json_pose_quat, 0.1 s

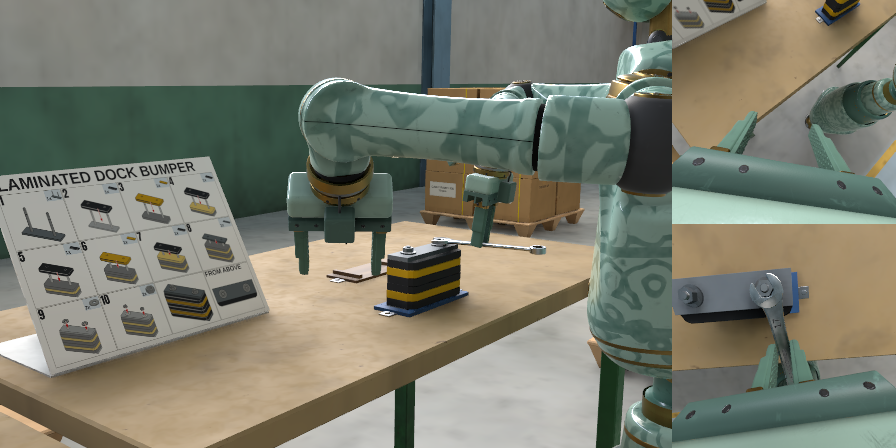R 359 -85 119, 14 -3 -99, -14 -99 1, 18. L 373 494 193, 24 -52 -82, -91 -41 -1, 72. Base. Camera -14 1343 403, 41 -89 -17, -91 -42 0
{"right": {"position": [0.359, -0.085, 0.119], "rotation": [0.008, 0.995, -0.068, 0.069], "gripper": 0.018}, "left": {"position": [0.373, 0.494, 0.193], "rotation": [0.160, 0.800, -0.521, 0.251], "gripper": 0.072}, "base": [0.000, 0.000, 0.000]}

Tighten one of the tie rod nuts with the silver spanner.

{"right": {"position": [0.362, -0.074, 0.120], "rotation": [0.012, 0.989, -0.128, 0.068], "gripper": 0.000}, "left": {"position": [0.373, 0.495, 0.193]}}
